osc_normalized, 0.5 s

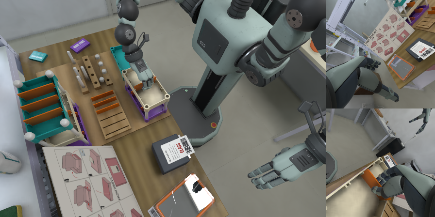R 423 -16 955, 0 0 -100, -9 100 0, 14, tips 13 26 105, 18 53 105, 3 52 105, -10 52 102. L 341 447 1118, 0 0 -100, -100 0 0, 81, tips 13 10 103, 18 -89 104, 3 -89 105, -11 -90 102. Base. Camera 631 345 1576, -30 -33 -90, -84 54 8

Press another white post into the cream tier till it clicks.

[0.011, -0.008, 0.115, 0.000, 0.000, 0.000, 0.65, 0.000, 0.000, 0.000, 0.000, 0.000, 0.000, 0.000, 0.000, 0.000, 0.000, 0.000, 0.000, 0.000, 0.000, 0.000, 0.000, 0.000, 0.000, -1.00, 0.000, 0.000, 0.000, 0.000, 0.000, 0.000, 0.000, 0.000, 0.000, 0.000, 0.000, 0.000, 0.000, 0.000, 0.000]
